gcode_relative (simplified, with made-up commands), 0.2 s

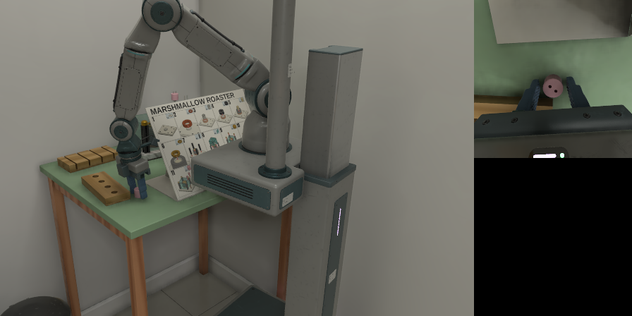R 347 271 16, -1 -14 -99, -100 8 0, 44. Base. Camera -640 1029 617, 57 -73 -37, -78 -62 2

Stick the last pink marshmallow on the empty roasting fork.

G91 G1 X0.3 Y0.5 Z-0.5 A0.0 B0.0 C0.0 S40.7
